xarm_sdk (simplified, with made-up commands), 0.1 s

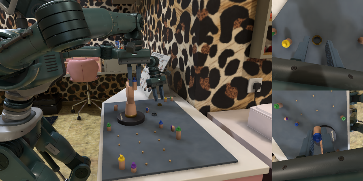R 444 -179 225, 0 0 -100, -100 1 0, 17. L 623 105 52, 13 -22 -97, -87 -50 0, 37. Base. Camera 355 -815 386, 14 95 -29, 99 -16 -3
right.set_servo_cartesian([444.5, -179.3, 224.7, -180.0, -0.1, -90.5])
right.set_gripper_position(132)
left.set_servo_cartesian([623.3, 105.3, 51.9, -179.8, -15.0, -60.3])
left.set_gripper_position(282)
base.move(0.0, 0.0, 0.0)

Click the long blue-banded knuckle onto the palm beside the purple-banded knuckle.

right.set_servo_cartesian([444.1, -131.4, 259.1, -180.0, 0.0, -90.4])
right.set_gripper_position(0)
left.set_servo_cartesian([623.2, 105.5, 51.8, -179.8, -15.0, -60.3])
